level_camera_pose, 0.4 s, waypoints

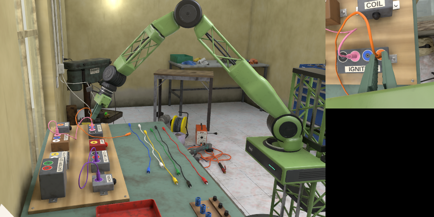R -343 455 1403, -46 86 -21, -42 0 91, 10. Base. Camera 1374, 1 27 96, 100 -2 0
R414614601454586479458500591010 B500500500

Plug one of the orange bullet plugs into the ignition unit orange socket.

R414614601455587479458500591000
